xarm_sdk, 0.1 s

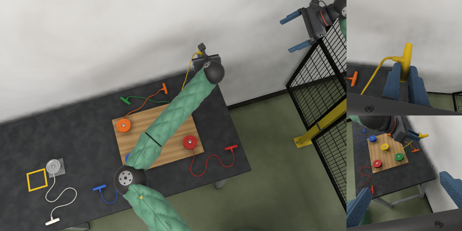R 894 -229 523, 14 74 -66, 99 -13 6, 110. L 1015 57 327, 75 -7 -66, -10 -99 0, 13. Camera 337 347 1541, 35 -7 -93, -29 -96 -3
right.set_servo_cartesian([893.7, -228.8, 523.4, 174.8, -48.4, 86.2])
right.set_gripper_position(850)
left.set_servo_cartesian([1015.5, 56.6, 327.3, -179.7, -48.6, -6.0])
left.set_gripper_position(101)

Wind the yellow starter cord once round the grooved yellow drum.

right.set_servo_cartesian([893.6, -228.8, 523.4, 174.8, -48.3, 86.2])
left.set_servo_cartesian([1014.7, 58.8, 327.3, -179.8, -48.6, -6.0])
left.set_gripper_position(0)
